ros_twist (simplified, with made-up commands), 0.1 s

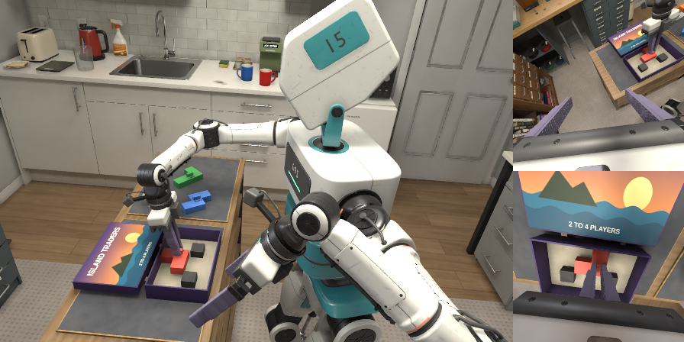R 459 -79 60, -20 6 -98, -27 -96 -1, 11. L 386 313 301, 54 -24 -81, -55 -83 -13, 128. Base. Camera 441 796 854, -20 -83 -51, -98 20 5

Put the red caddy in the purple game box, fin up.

right_twist: {linear: {x: -0.001, y: 0.000, z: -0.023}, angular: {x: 0.00, y: 0.00, z: 0.00}}
right_gripper: {position: 0.000}
left_twist: {linear: {x: 0.000, y: 0.000, z: 0.000}, angular: {x: 0.00, y: 0.00, z: 0.00}}
left_gripper: {position: 0.128}
cmd_vel: {linear: {x: 0.000, y: 0.000}, angular: {z: 0.00}}
